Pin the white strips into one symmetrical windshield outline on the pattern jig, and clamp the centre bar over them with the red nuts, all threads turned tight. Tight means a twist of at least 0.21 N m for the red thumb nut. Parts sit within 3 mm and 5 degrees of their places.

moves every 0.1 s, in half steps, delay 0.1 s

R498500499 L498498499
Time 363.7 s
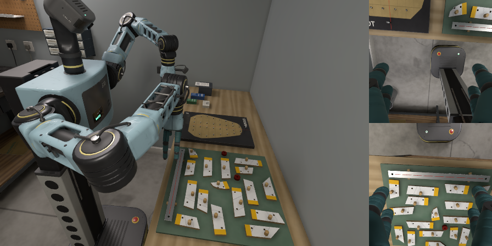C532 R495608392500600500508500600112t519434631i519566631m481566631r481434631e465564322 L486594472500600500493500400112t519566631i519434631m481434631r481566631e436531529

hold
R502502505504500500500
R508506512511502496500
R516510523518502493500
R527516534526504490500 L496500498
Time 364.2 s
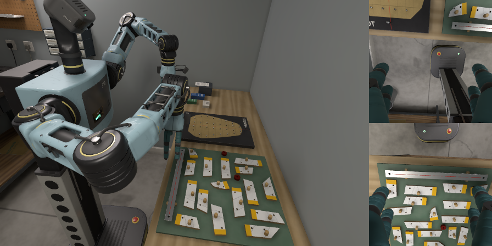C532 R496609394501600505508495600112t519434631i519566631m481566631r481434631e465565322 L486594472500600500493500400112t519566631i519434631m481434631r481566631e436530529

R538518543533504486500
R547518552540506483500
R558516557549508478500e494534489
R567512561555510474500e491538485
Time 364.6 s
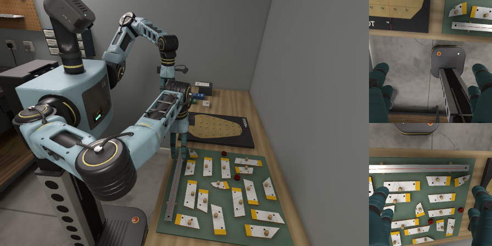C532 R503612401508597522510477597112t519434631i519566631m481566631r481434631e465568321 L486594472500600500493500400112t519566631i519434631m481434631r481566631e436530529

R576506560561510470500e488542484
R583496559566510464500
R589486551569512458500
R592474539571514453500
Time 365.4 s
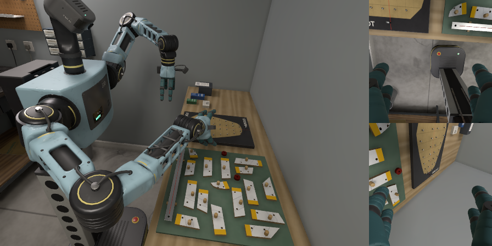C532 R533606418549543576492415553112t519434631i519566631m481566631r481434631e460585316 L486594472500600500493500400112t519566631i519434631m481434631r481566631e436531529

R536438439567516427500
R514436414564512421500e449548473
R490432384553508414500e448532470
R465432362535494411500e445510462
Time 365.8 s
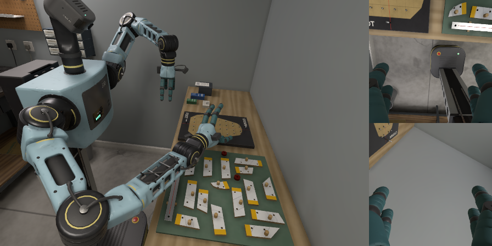C532 R540595408562489578458412521112t519434631i519566631m481566631r481434631e452595312 L486594472500600500493500400112t519566631i519434631m481434631r481566631e436531529

R446446356506480417500e445484456
R442474360475466434500e452462456
R448506365445464460500e455450458
R461538356425468486500e454446462
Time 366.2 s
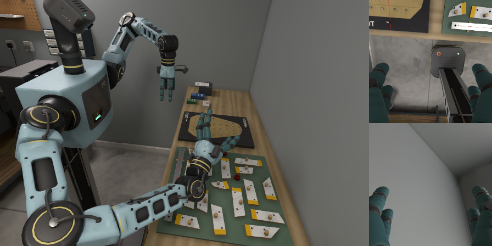C532 R532586384542464583422438512112t519434631i519566631m481566631r481434631e443594304 L486594471500600500493500400112t519566631i519434631m481434631r481566631e436531529

R472562337412480511500e456440465
R478578308407494531500e452442470
R478584280406512548500e450448474
R469582254408532560500e447456476
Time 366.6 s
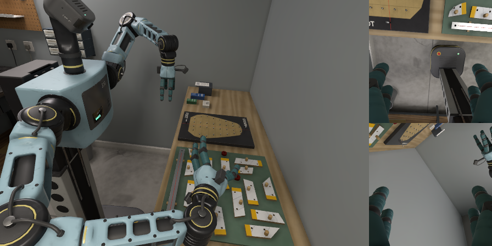C532 R527597356532510594424444532112t519434631i519566631m481566631r481434631e434584298 L486594471500600500493500400112t519566631i519434631m481434631r481566631e436530529

R455574233413548568500
R437560220420564572500
R415546219429576571500
R394530227439584567500
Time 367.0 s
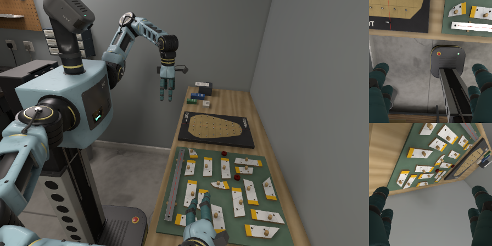C532 R519611311539565566461447575112t519434631i519566631m481566631r481434631e424577294 L486594471500600500493500400112t519566631i519434631m481434631r481566631e436531529

R376516243446590561500
R363506266455592557500
R355498295459590552500
R354490326467584544500
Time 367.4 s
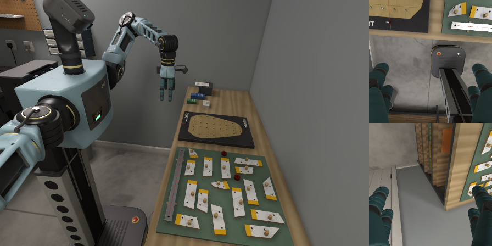C532 R499615268534591523521469593112t519434631i519566631m481566631r481434631e415574292 L486594471500600500493500400112t519566631i519434631m481434631r481566631e436531529

R363488356472576538500
R376486386477566531500 L498500504
R394488413480556524500
R414490438485544519500
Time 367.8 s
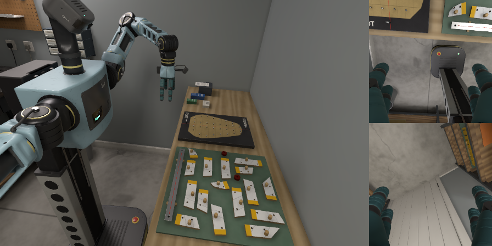C532 R475614241516599496565492575112t519434631i519566631m481566631r481434631e408572292 L486594471500600500493500400112t519566631i519434631m481434631r481566631e436531529

R437492459490530513500
R464494477494518508500
hold
hold
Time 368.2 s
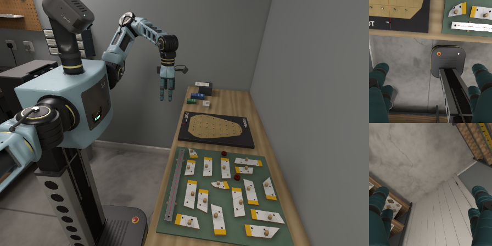C532 R467613235509599490575499566112t519434631i519566631m481566631r481434631e406572292 L486594471500600500493500400112t519566631i519434631m481434631r481566631e436531529

hold
hold
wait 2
R496496505
hold
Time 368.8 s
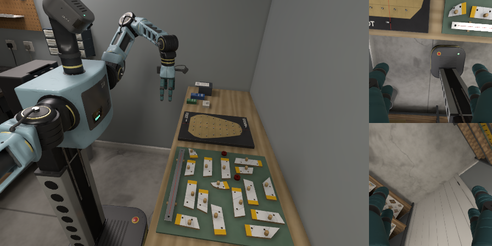C532 R467613235509599490576500566112t519434631i519566631m481566631r481434631e406572292 L486594471500600500493500400112t519566631i519434631m481434631r481566631e436531529

R496496505
hold
hold
hold
B502505504
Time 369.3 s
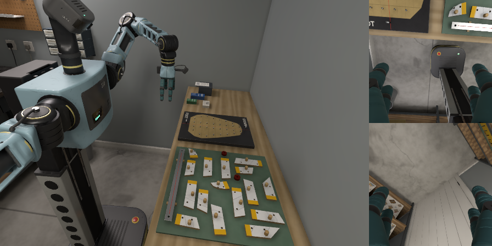C532 R466613236509599490575500566112t519434631i519566631m481566631r481434631e406572292 L486594471500600500493500400112t519566631i519434631m481434631r481566631e436531529

B506514512
B511525521
B514534529
R503492512 B518543536
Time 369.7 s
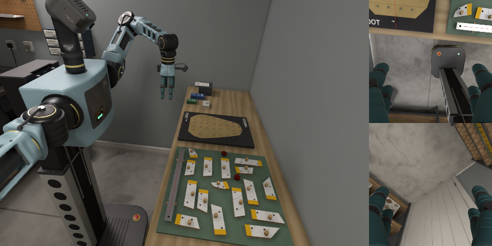C532 R474613242510599491573499568112t519434631i519566631m481566631r481434631e413572298 L486594478500600501496501400112t519566631i519434631m481434631r481566631e435531536

B520551543
B522557548
B524560551
B525563553
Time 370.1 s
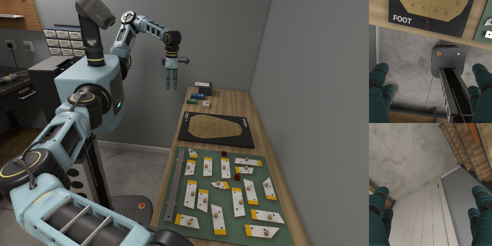C532 R506613274510599492565500576112t519434631i519566631m481566631r481434631e437572321 L489594510500600500508500400112t519566631i519434631m481434631r481566631e430531560

B525564554
B524564553
B524560551
B522556547
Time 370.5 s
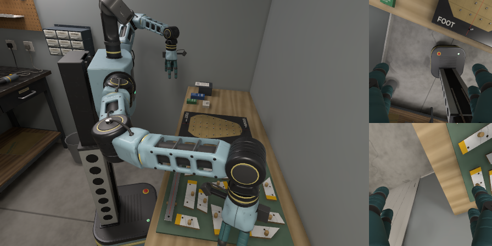C532 R542613325511599493550500586112t519434631i519566631m481566631r481434631e469572363 L485595555500600500525500403112t519566631i519434631m481434631r481566631e417531596

B520550542
B517542535
B514533528
B510523520
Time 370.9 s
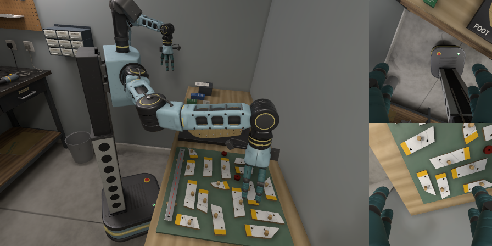C532 R561612363512599494540500592112t519434631i519566631m481566631r481434631e483572389 L477595584500600500536500407112t519566631i519434631m481434631r481566631e406531615

B505513512
hold
hold
hold
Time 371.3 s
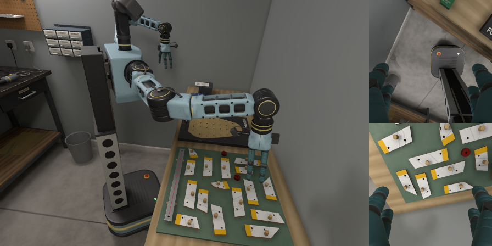C532 R565612372513599495537500593112t519434631i519566631m481566631r481434631e486572394 L475594591500600500539500408112t519566631i519434631m481434631r481566631e404531618

hold
hold
hold
hold
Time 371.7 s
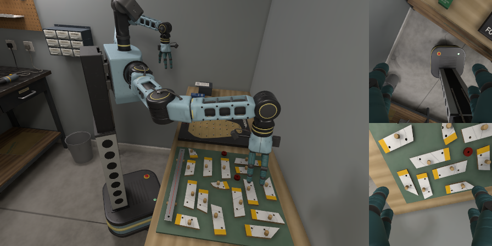C532 R566613372512599495537500593112t519434631i519566631m481566631r481434631e486572394 L475594590500600500539500408112t519566631i519434631m481434631r481566631e404531618

hold
hold
hold
hold
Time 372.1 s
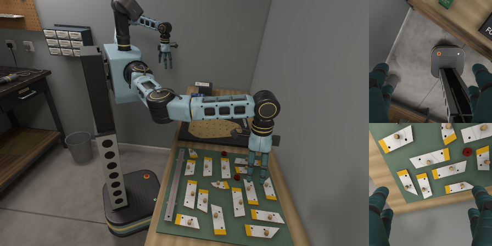C532 R565613371513599495537500593112t519434631i519566631m481566631r481434631e486572394 L475594590500600500539500408112t519566631i519434631m481434631r481566631e404531618

hold
R497502501t500511500i500489500m500489500r500511500
R496506500t500512500i500488500m500488500r500512500
R496514498t500511500i500489500m500489500r500511500
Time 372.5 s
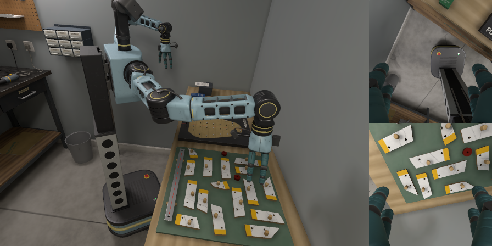C532 R566613372513599495537500593105t519440632i519561632m481561632r481439632e486572394 L475594590500600500539500408112t519566631i519434631m481434631r481566631e404531618

R496520498t500511499i500490499m500490499r500510499
R498526499t500511500i500489500m500489500r500511500
R497532501t500511500i500489500m500489500r500511500
R497534501t500512500i500488500m500488500r500512500
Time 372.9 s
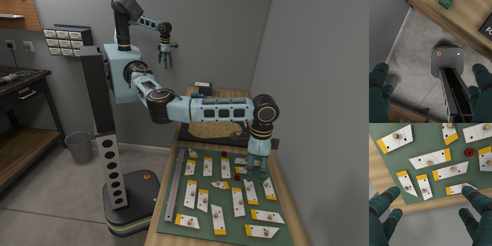C532 R565617371512599495537500593078t519454631i519548631m481548631r481452631e485572394 L475594590500600500539500408112t519566631i519434631m481434631r481566631e404531618

R496536500t500512500i500489500m500489500r500511500
R498536499t500512500i500489500m500489500r500511500
R498536499t500512500i500488500m500488500r500512500
R497536501t500507500i500488500m500488500r500512500
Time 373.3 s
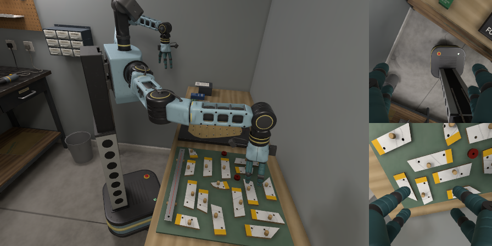C532 R565623371512599495537500593051t519468631i519536631m481536631r481464631e485572394 L475594590500600500539500408112t519566631i519434631m481434631r481566631e404531618

R497536501t500505500i500493500m500493500r500507500
R496536500t500504500i500494500m500494500r500506500
R496536498t500504499i500495499m500495499r500505499
R496536498t500510497i500486496m500486496r500514496
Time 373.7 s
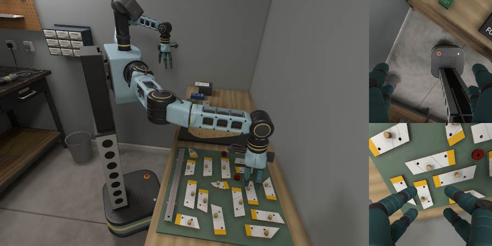C532 R566630371512599495537500593035t519475631i519526631m481526631r481474631e485573394 L475594590500600500539500408112t519566631i519434631m481434631r481566631e404531618

R498536499t500501500i500498500m500498500r500502500
R497536501t500498501
R498536499498502499500
R498534499
